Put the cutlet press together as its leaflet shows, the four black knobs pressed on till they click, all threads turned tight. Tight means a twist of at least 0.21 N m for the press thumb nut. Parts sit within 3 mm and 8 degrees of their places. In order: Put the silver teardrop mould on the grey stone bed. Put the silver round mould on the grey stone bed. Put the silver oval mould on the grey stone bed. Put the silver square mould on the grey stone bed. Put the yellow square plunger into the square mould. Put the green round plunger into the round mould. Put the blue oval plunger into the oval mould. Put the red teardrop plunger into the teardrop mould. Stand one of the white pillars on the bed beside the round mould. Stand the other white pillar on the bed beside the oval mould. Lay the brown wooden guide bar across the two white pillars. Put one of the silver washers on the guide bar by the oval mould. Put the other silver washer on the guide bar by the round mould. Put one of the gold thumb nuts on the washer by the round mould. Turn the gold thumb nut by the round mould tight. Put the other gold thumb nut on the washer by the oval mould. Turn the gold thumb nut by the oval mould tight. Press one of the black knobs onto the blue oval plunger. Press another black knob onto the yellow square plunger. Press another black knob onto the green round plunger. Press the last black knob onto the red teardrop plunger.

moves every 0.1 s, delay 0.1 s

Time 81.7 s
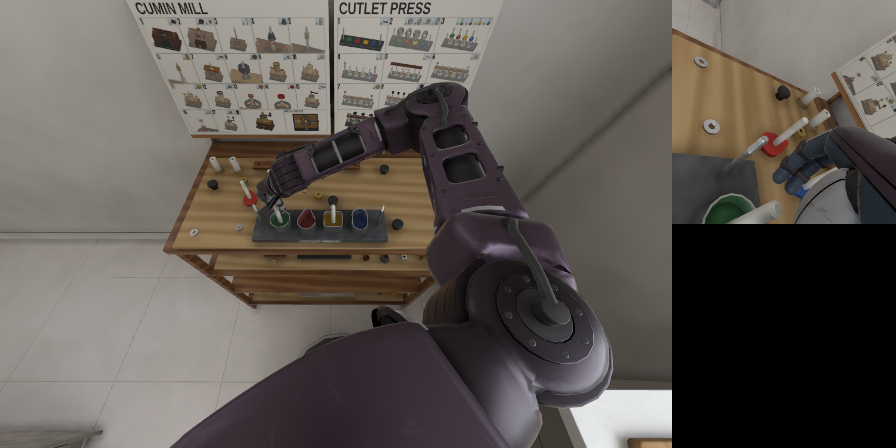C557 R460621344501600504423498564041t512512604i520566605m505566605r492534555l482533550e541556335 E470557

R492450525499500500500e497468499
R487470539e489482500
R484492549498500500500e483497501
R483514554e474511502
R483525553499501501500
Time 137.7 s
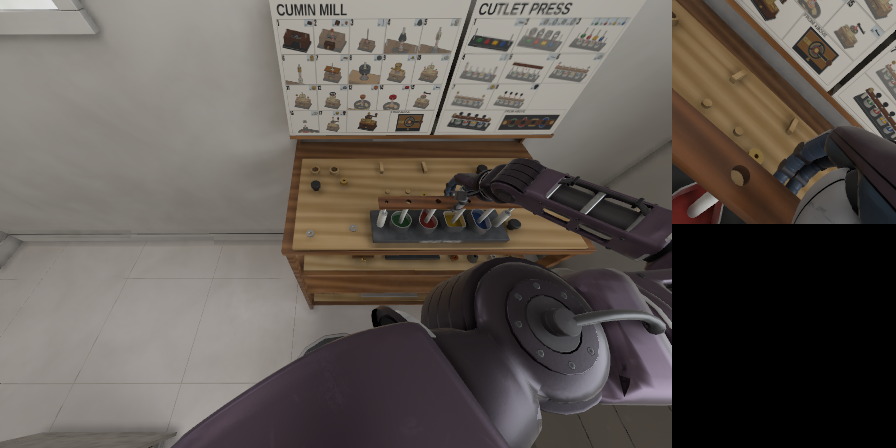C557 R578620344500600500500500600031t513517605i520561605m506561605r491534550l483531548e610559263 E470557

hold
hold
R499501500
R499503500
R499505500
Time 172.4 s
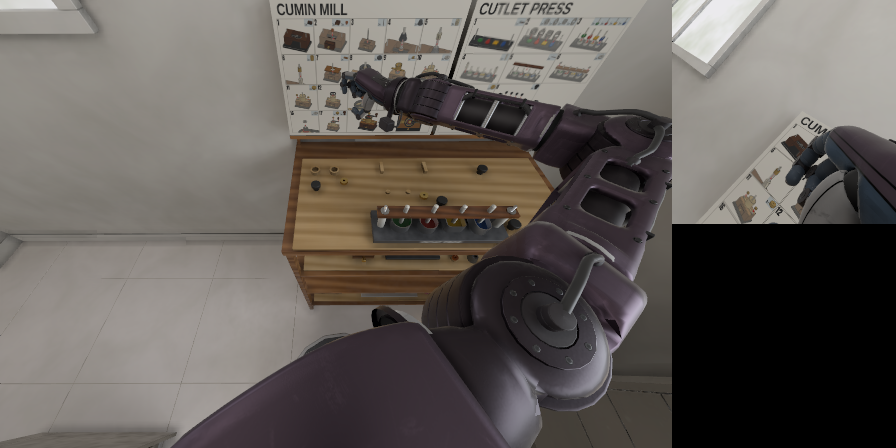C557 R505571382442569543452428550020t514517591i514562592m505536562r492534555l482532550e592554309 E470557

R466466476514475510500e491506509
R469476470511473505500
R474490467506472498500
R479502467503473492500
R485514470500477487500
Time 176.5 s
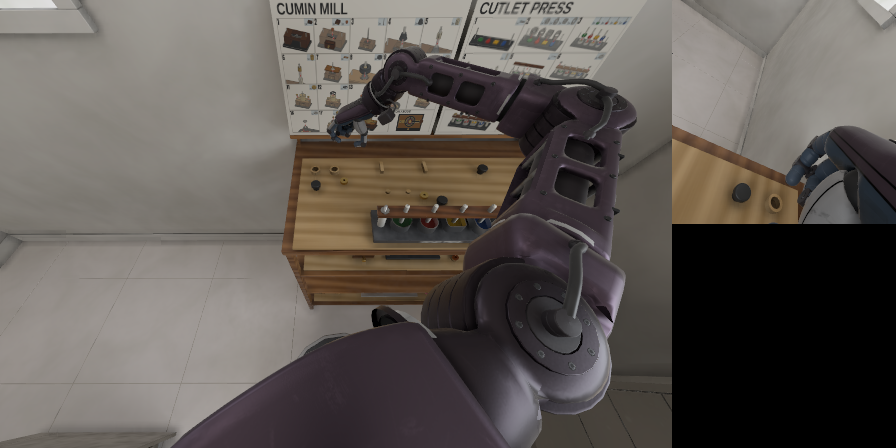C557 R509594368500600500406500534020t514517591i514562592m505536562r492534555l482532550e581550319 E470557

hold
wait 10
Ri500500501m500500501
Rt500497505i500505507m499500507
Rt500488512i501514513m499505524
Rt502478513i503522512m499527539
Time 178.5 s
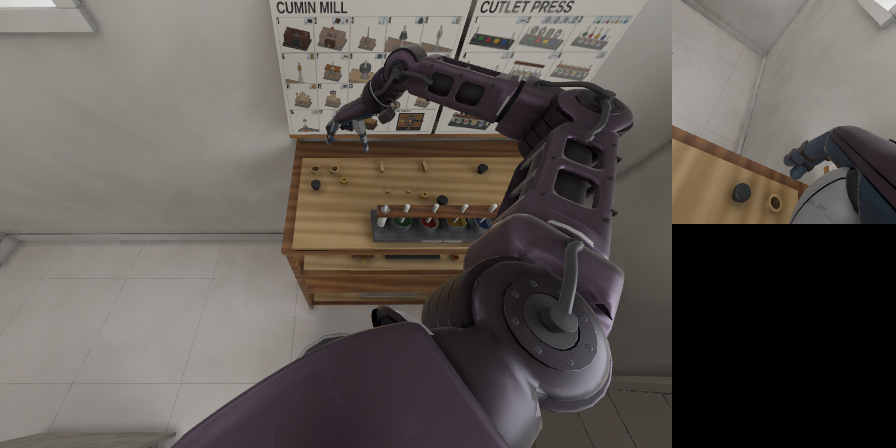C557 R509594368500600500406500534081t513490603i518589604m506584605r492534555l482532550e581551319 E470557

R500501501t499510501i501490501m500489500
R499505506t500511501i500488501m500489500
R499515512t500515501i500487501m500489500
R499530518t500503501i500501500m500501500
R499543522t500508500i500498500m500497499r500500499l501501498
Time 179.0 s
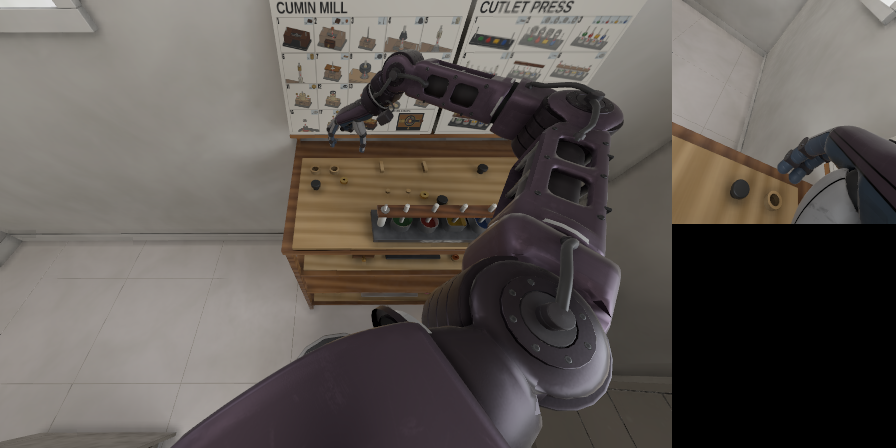C557 R509599373500600500406500534061t513503605i520577606m505577606r492534555l482532550e579553321 E470557

R500552524t500503500i500497500m500496500r499500500l501500500
R499554524t500501499i500497499
R499554523t500500499i500497499m500497500r500500501l500500501
R499553523t500502500i500501500
R500553521t500501500i500498500
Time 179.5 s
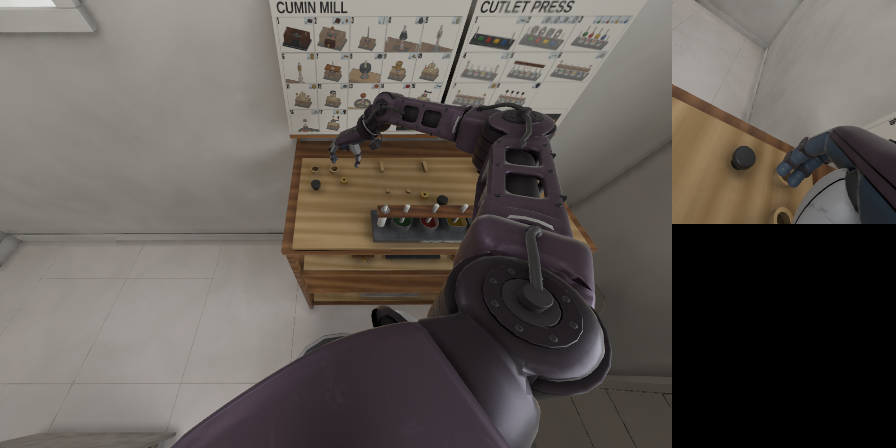C557 R509625385500600499406500534055t513506604i520574605m505573605r492534556l482533550e567564327 E470557

R500549517
R500540512
R499527507
R499513502
hold
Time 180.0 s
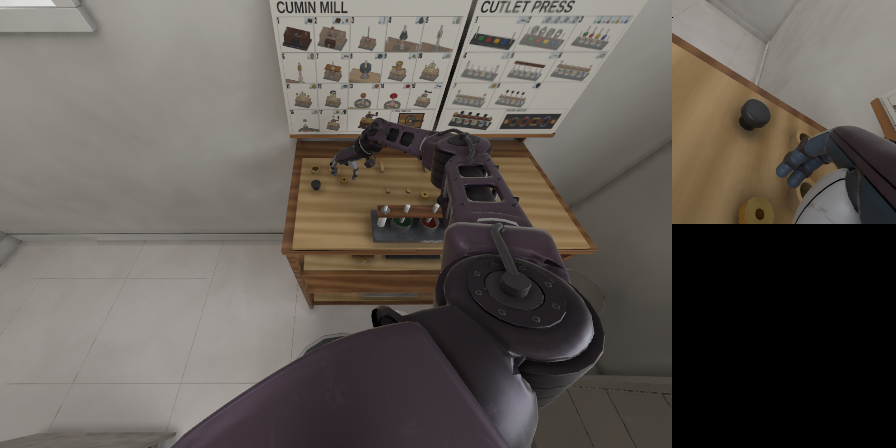C557 R509643390500600500406500534054t513506604i520573605m505573605r492534556l482533550e556575328 E470557

R500499499
hold
hold
R499505498t500503500i500496500m500496500
R499510498t500505500i500494500m500495500
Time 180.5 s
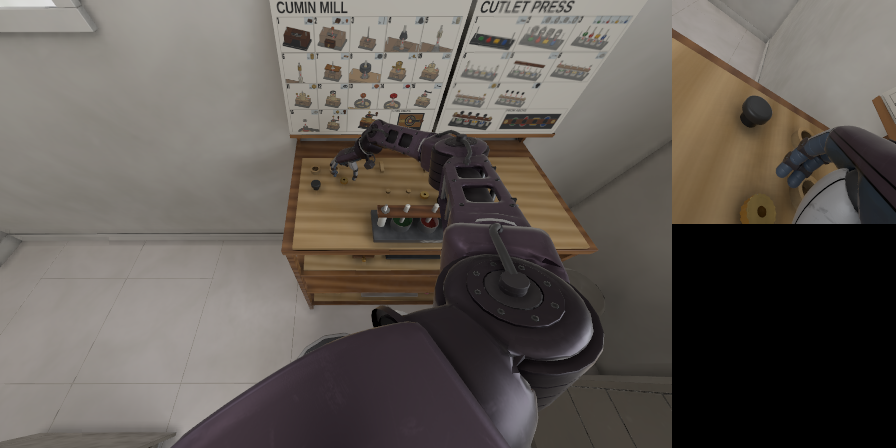C557 R509643391500600500406500534053t513506604i520572605m505572605r492534556l482533550e556575328 E470557

R499513497m500495500
R499512498t500505500i500495500m500495500
R499508498t500504500i500495500m500495500
Rt500504500i500495500m500495500
R500500498500500500500t500504500i500495500m500495500
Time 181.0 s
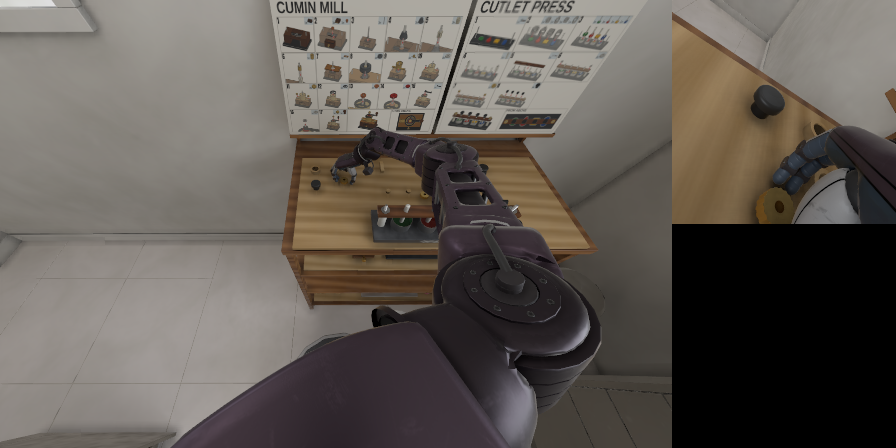C557 R509648390500600500406500534038t513513605i520563605m505564605r492534556l482533550e554578328 E470557

Rt500504500i500495500m500495500
Rt500504500i500496500m500495500
Rt500505500i500496500m500495500
Rt500505500i500496500m500495500
Rt500506500i500496500m500495500
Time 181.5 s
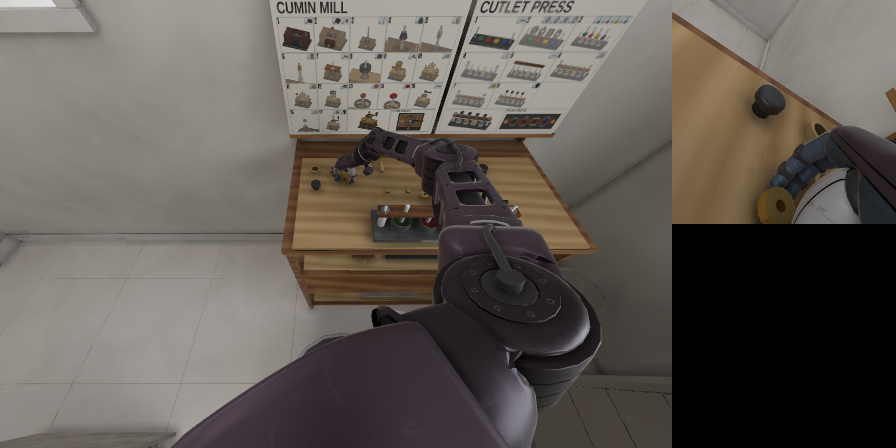C557 R509648390500600500406500534028t513516605i520557605m505557605r492534556l482533550e554578328 E470557

Rt500506500i500495500m500495500
Rt500507500i500495500m500495500
Rt500502499i500497500m500500499
Rt500509498i500498499m500498499r500500499
R500500499t501515496i499496498m500495497r500500498l500500498
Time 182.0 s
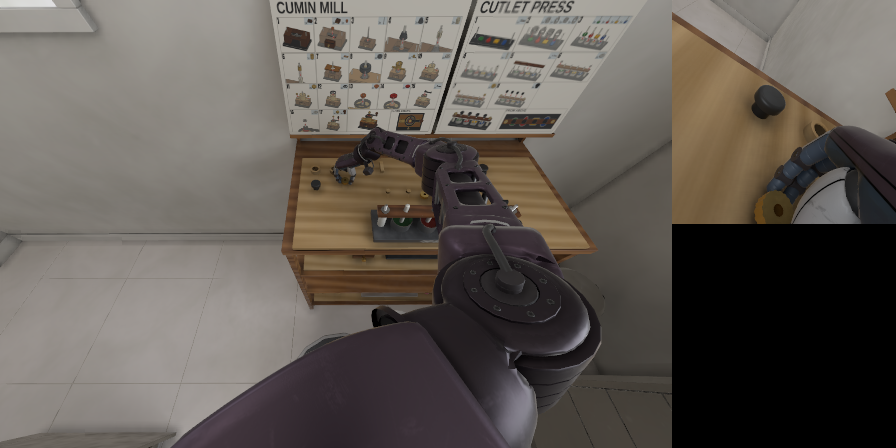C557 R509648390500600500406500534024t513518605i520554606m505554605r492534556l482533550e554578328 E470557

Rt501519495i499494497m500493497r500500497
R500498499i499493498l501500498
R499489499t501516496r500500498l501500498
R499477499m499493497r500500498
R499463499r500500498l500500498
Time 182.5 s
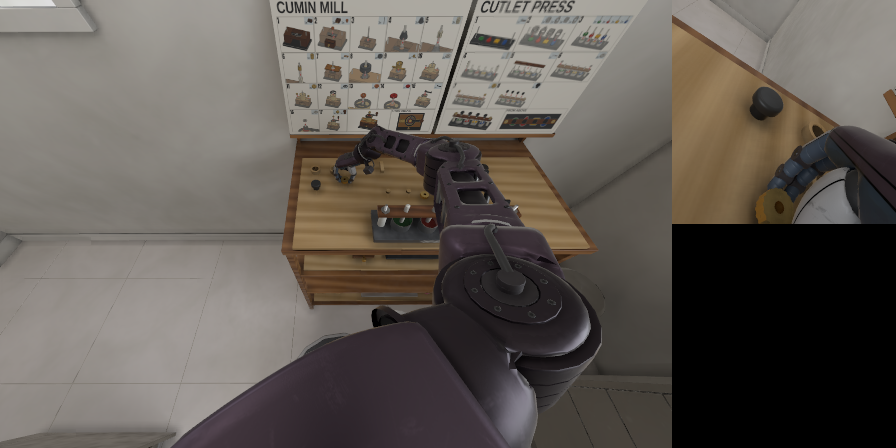C557 R509645390500600500406500534021t513520604i520554605m505553605r492534552l483533547e556576328 E470557

R500452499
R500445499r500500498l500500498
R503444499
R515451498
R530460498i499492497r500501498l500501498
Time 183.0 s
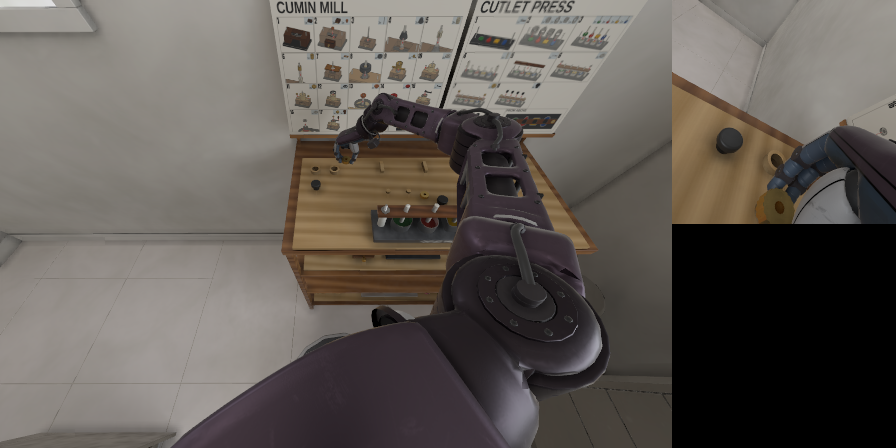C557 R511621390500600500406500534021t513520604i520554605m505553605r492533550l482533545e565563328 E470557

R545475498
R553488499
R556497499
R555499499m500493498r499501499l500501499
R554500498
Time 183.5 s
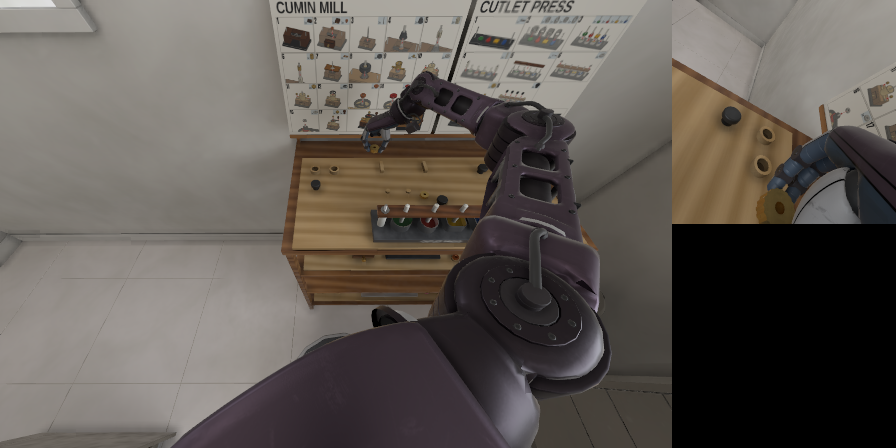C557 R533614390500600500406500534021t513520604i520554605m505553605r492534548l482534543e574560323 E470557

R552500498
R543499498
R531499498
R517499499
hold
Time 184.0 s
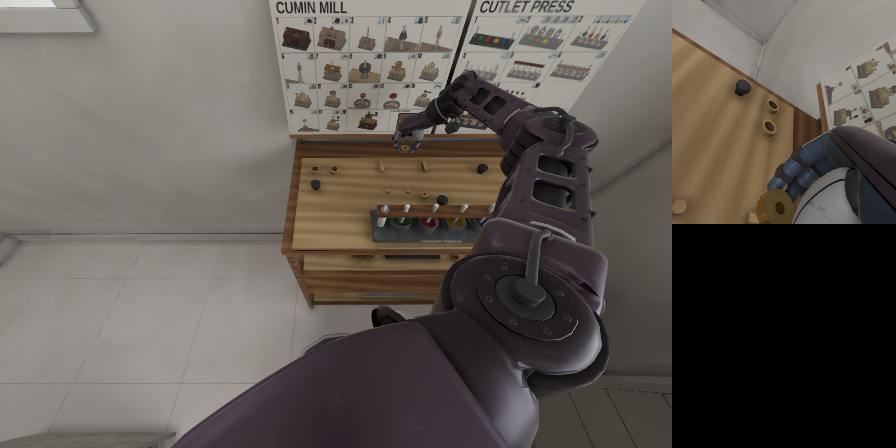C557 R554614390500600500406500534021t513520604i520554605m505553605r491535547l482535543e580560319 E470557

hold
hold
R499498498
R499493498e499491502
R499486499e499485501
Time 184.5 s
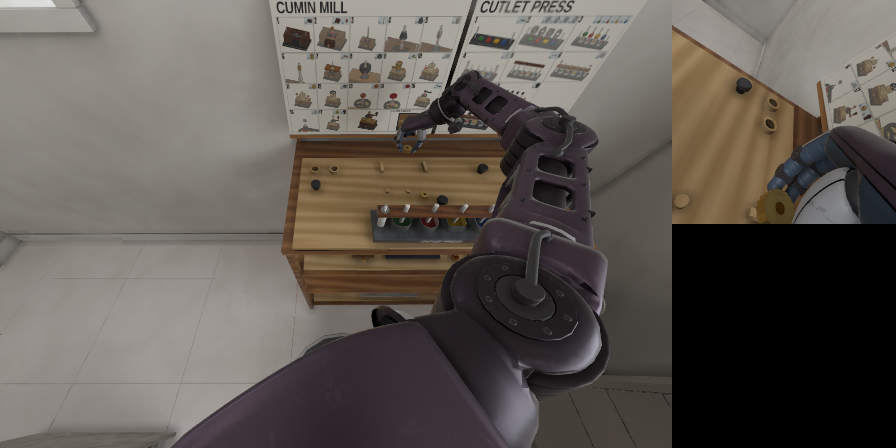C557 R555614390500600500406500534021t513520604i520554605m505553605r491535547l482535543e580560319 E470557

R499479499e499481501
R499474499e499479500
R499472498e500475500
R499472498e499475501
R499474498e499476501
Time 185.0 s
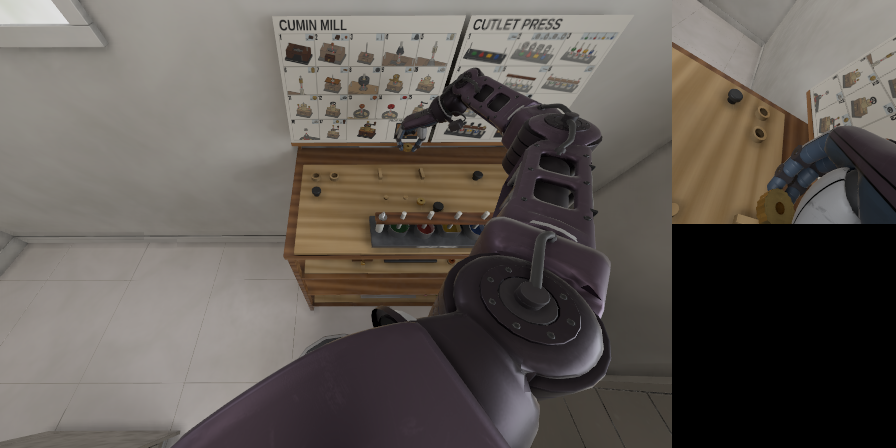C557 R555613390500600500406500534021t513520604i520554605m505553605r491535547l482535543e580559319 E470557

R499473499e499475501
R499476499e499477501
R499478499e499479501
R499480498e499481501
R499478498e499480501
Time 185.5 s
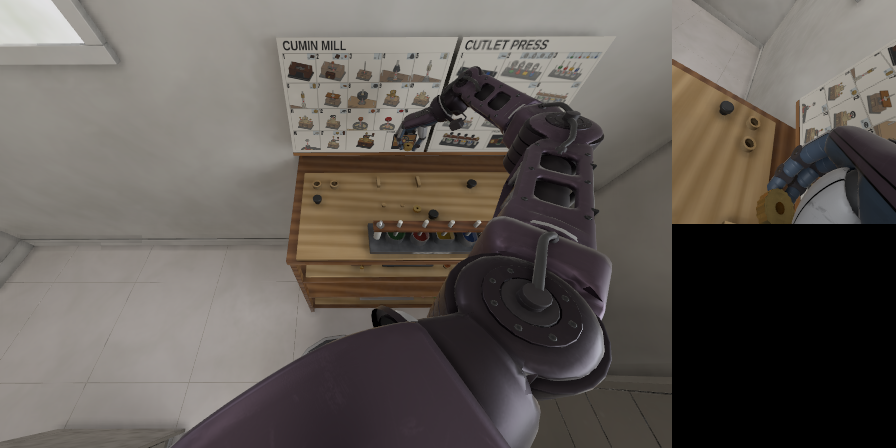C557 R555612390500600500406500534021t513520604i520554605m505553605r491535547l482535543e580559319 E470557

R499475498e499477501
R499474498e499475501
R499474499e498474501
R499475499e498475501
R499479499e498477501
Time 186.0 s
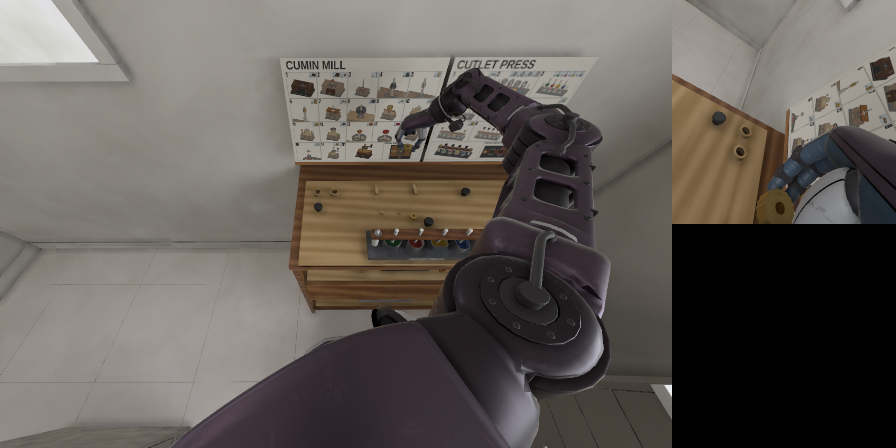C557 R555613390500600500406500534021t513520604i520554605m505553605r491535547l482535543e580559319 E470557

R499485498e498483502
hold
hold
hold
hold
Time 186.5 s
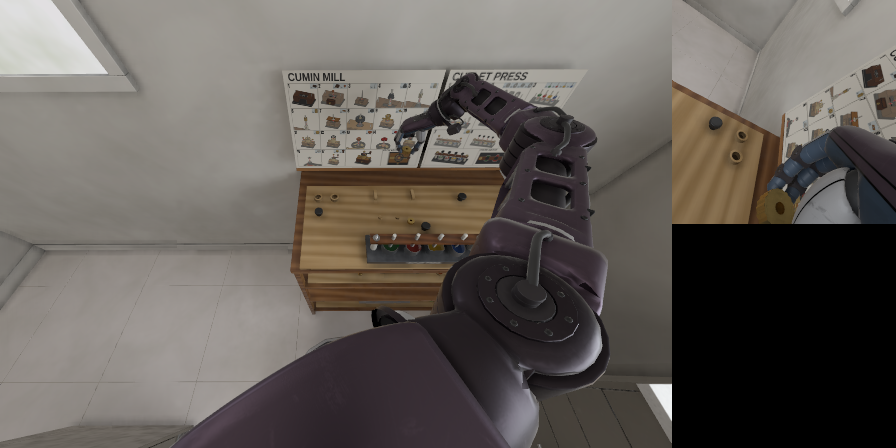C557 R554615390500600500406500534021t513520604i520554605m505553605r491535547l482535543e580560319 E470557

hold
hold
B504502508
B513507523
B522513541
B530517555
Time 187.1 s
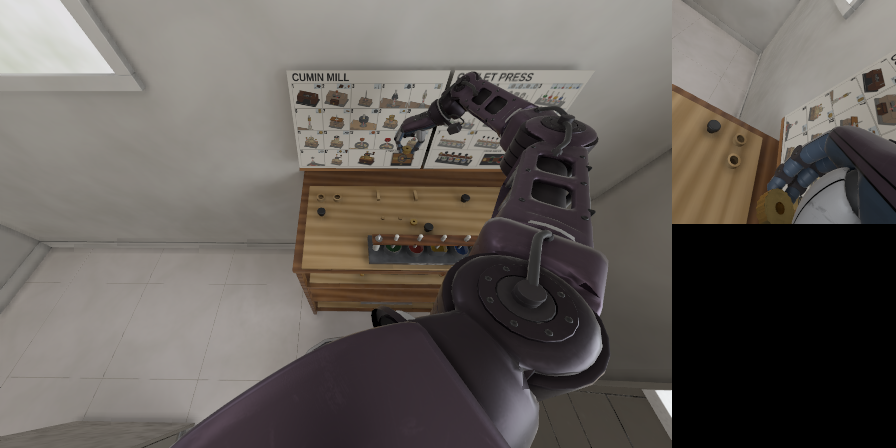C557 R554615390499600500406499534021t513520604i520554605m505553605r491535547l482535543e574560323 E470557

R492500503t502515497i498492498m500492497r500501500 B535521565
B538522570
B537522569
B533520562
B527516550
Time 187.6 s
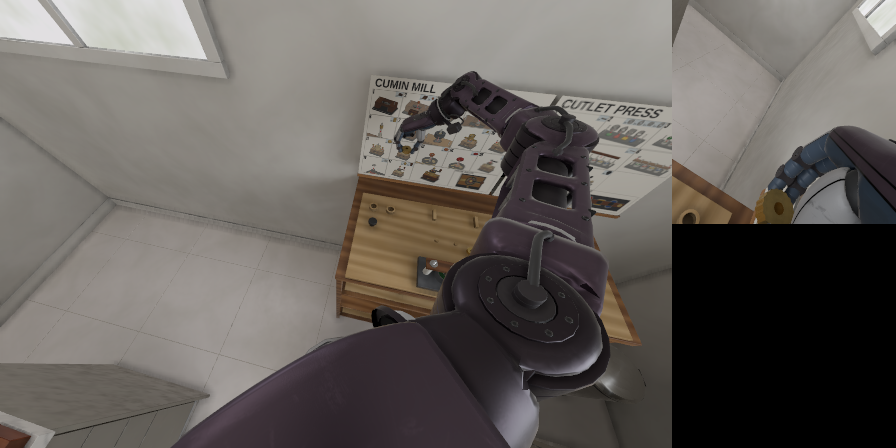C557 R555615390500600500406500534021t514520605i519554605m505552605r491536547l482535543e577560321 E470557

B519511535
B509505518
hold
hold
Rt500516496m500493497
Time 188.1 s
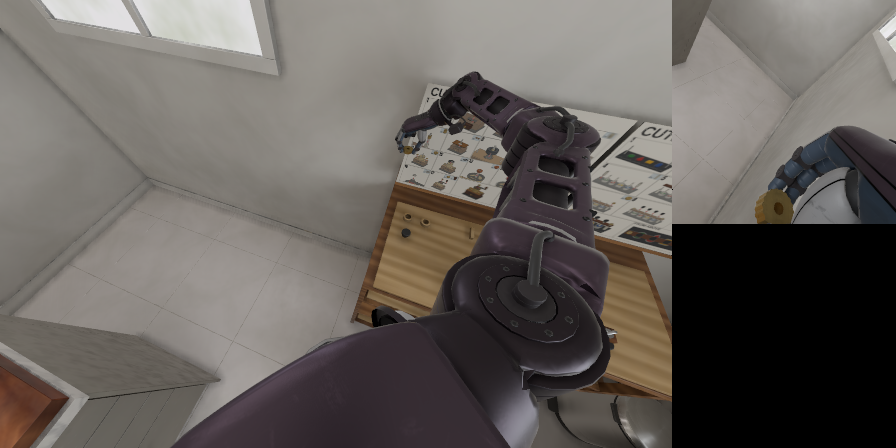C557 R555615390500600500406500534021t514520605i519554605m505552605r491536547l482535543e581560318 E470557

hold
hold
hold
hold
hold
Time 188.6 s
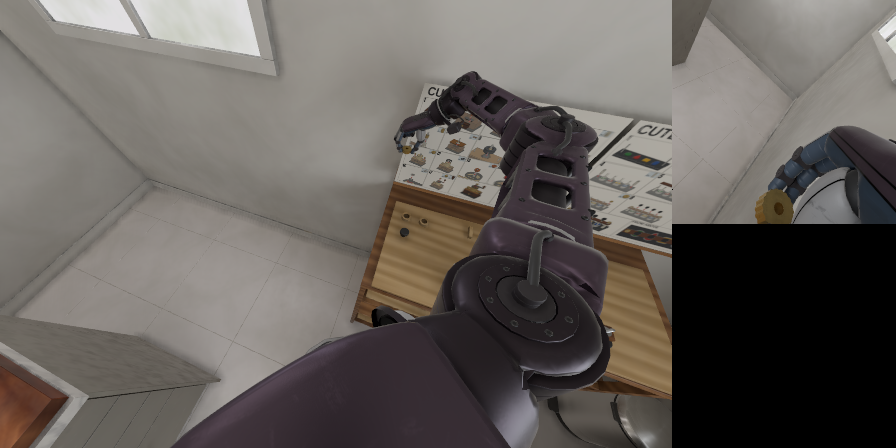C557 R555615390500600500406500534021t513520605i519554605m505552605r491536547l482535543e580560319 E470557

R503492492
R506487485500499500500
R512492472500498500500
R518502461500498500500
R523512453500498500500
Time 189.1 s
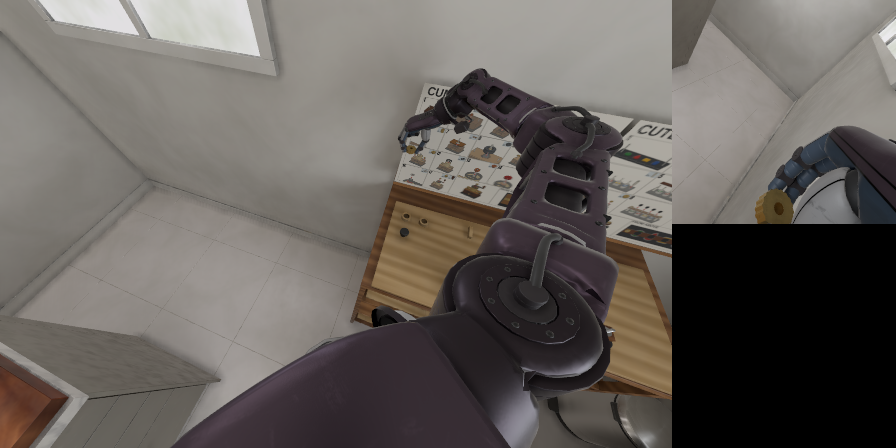C557 R558612383500600500406500533021t513520605i519554605m505552605r491536547l482535543e589557311 E470557

R524518451500497500500
R524522451500497500500
R523523451500497500500
R524523451499497500500
R524523451499497501500
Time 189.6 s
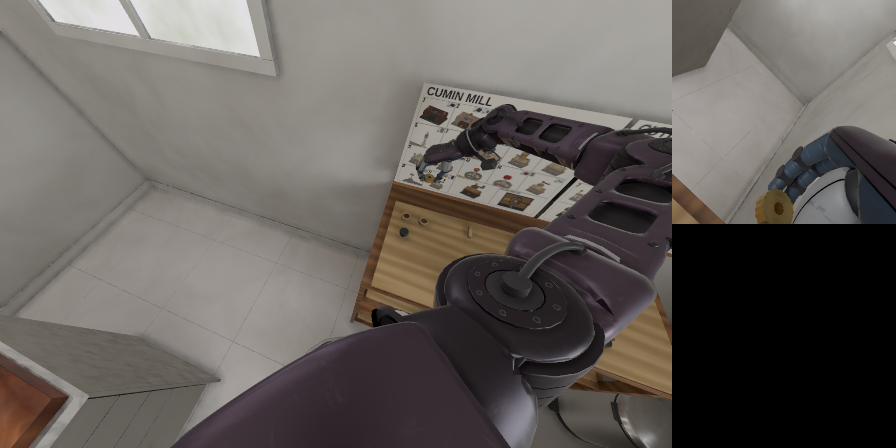C557 R568621363500600501404500529021t513520605i519554605m505552605r491536547l482535543e600553297 E470557

R524523452499497501500e513492473
R524524452500497500500t499516496
R524523452500497500500
R524523451499497500500
R523523452499497500500
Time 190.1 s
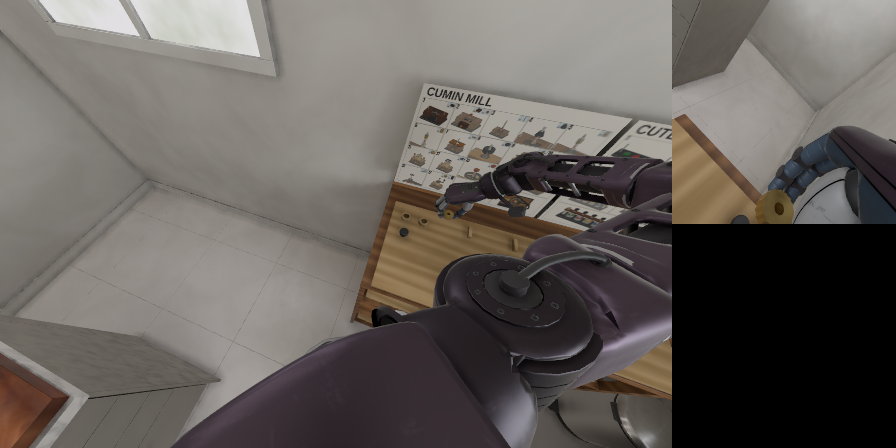C557 R582634337500600501403499524021t512520605i519554605m505553605r491536547l482535543e607548282 E470557

R523524452e506502479
R523524453500497500500e506507479
R523525453e505509481
R522528456500497499500e504513485
R519530462499498499500
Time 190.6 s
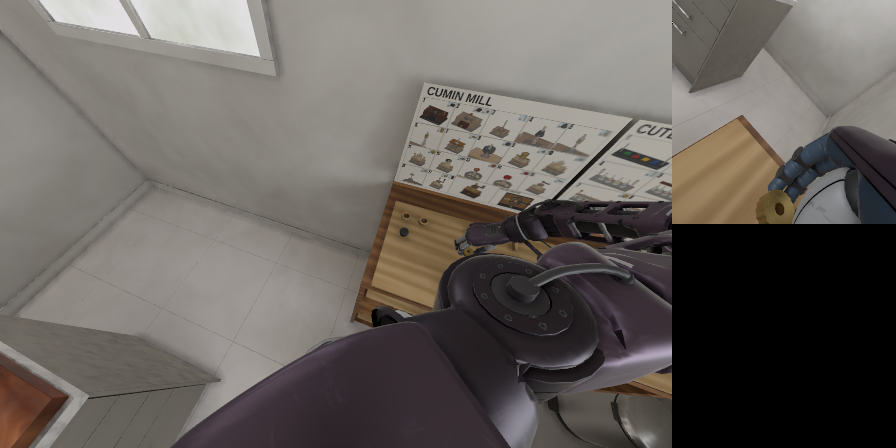C557 R594646314499600501402499520021t511520605i519554605m505553605r491536547l482535543e609551272 E470557

R512525475
R505516487499498500500t502516496e498508509
R501511495500498501500e493497535
R500511497500499500500e489494547
R500509499500501498500e491498534
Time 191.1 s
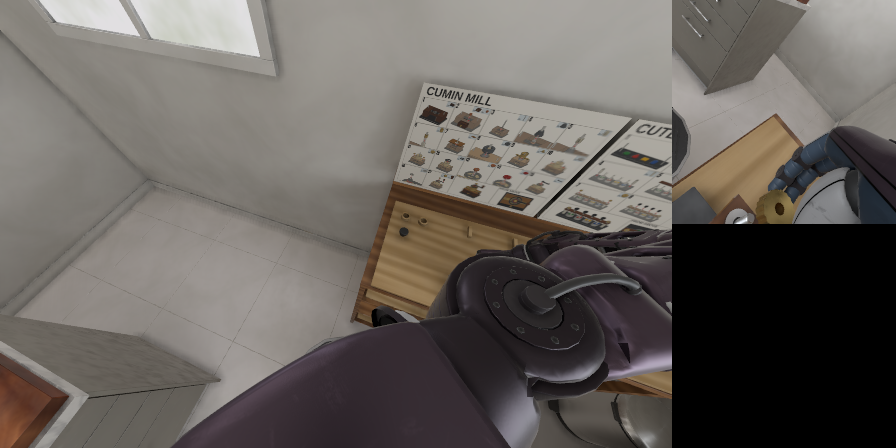C557 R599656304498600500401498517021t512520605i519554605m505553605r491536547l482535543e607553281 E470557

hold
hold
hold
hold
hold
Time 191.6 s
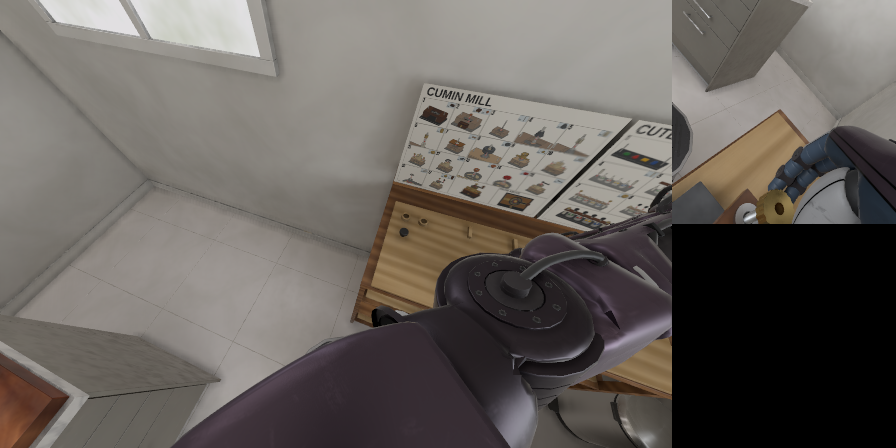C557 R599658304500600500402500518021t512520605i519554605m505553605r491536547l482535543e606553283 E470557

R497499502
hold
hold
hold
R498503498e497503511
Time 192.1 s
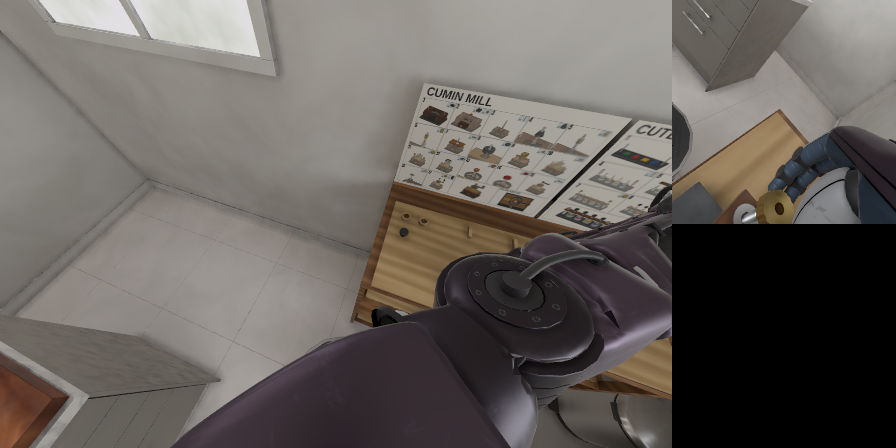C557 R599658304500600500402500518021t512520605i519554605m505553605r491536547l482535543e606553283 E470557

R498508497e493506520
R498513498e489511527
R498514500
R498510500
hold
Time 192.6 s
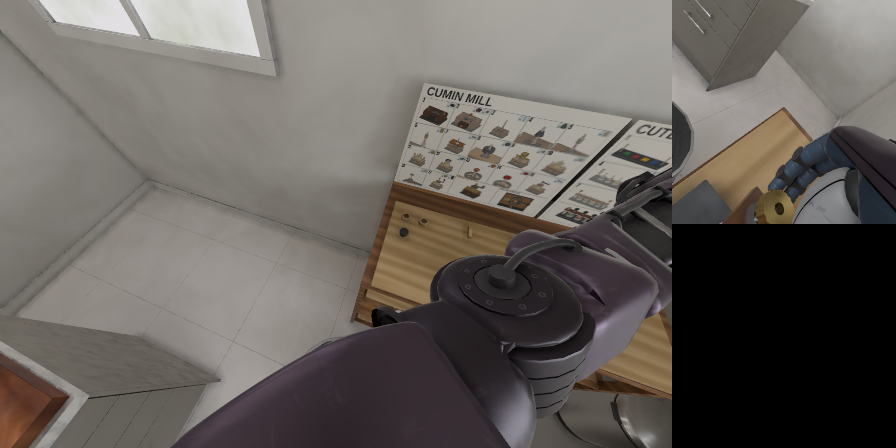C557 R599663303500600500402500518021t512520605i519554605m505553605r491536547l482535543e602557292 E470557

hold
hold
R500500500t501508498i500496499m500496498
R501499500t501500500i500499500m500499500
Rt500498500i500502500m500502500
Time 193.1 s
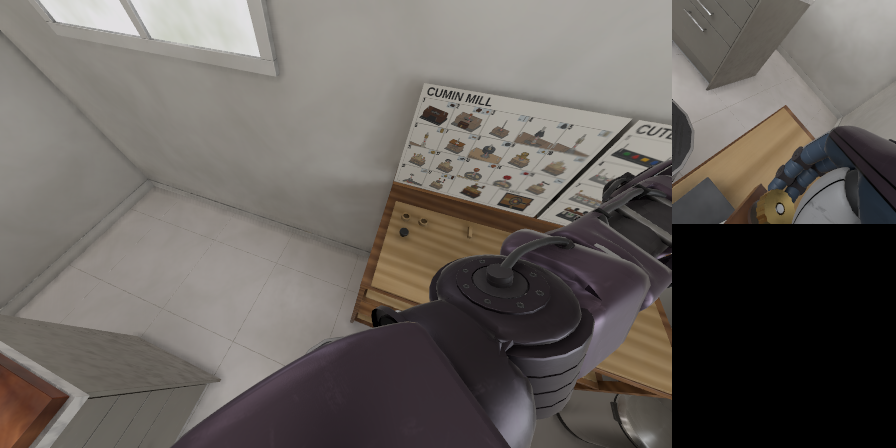C557 R599663303500600500402500518021t512520605i519554605m505553605r491536547l482535543e602557293 E470557

R500499500499497500500t500496500i499504500m500504500
R500500500500484500500t500494500i500507500m500509500r500500501l500500501
R499500500500468500500t500497500i500507500m500509500r500499504l500498504
R498499500500453500500t500499500i501505500m500506500r500499503l500499503
R498499500500444500500t500501500i501502500m500501500r500498505l501498505
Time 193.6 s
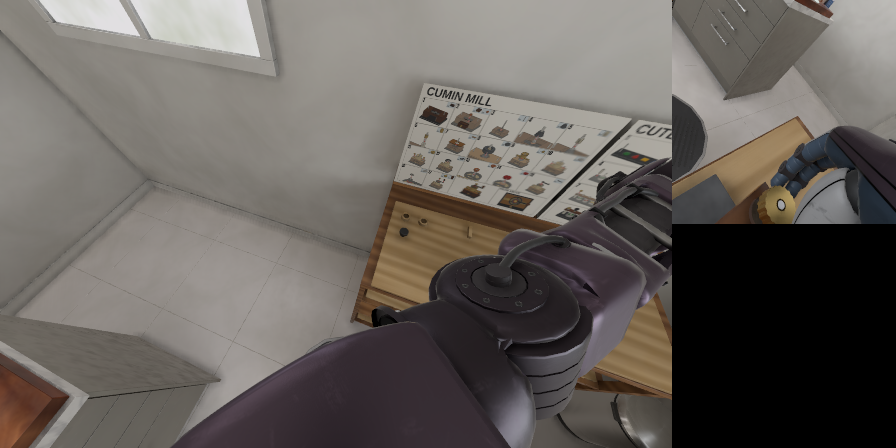C557 R599664303500600500400500490036t512514605i519562605m505563605r491535549l482534545e601559295 E470557

R498499500500439500500r500500503
R499499500500438499500t500501500l501499503
R498499501500438499500r500500502
R499499501500439499500l500500501
R499499500500438499500l500500501
